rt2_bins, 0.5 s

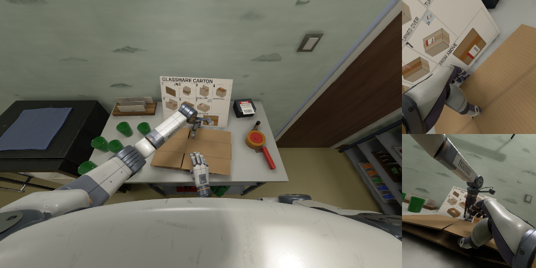R 370 49 74, 76 38 -53, 60 -9 80, 71, tips 15 4 124, 21 90 125, 4 91 125, -12 91 122, -27 92 108. L 583 32 45, -25 8 -96, -91 31 26, 82, tips 15 3 124, 21 -94 126, 4 -96 125, -12 -96 122, -28 -97 106. Base. Head 0 57. Camera 119 0 736, 54 0 -84, 0 -100 0

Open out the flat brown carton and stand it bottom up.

0 141 126 135 127 119 128 120 129 138 128 128 122 128 128 125 128 128 123 128 128 124 129 132 127 125 132 140 129 40 128 128 128 128 127 128 128 128 128 128 128 128 128 128 128 128 128 128 128 128
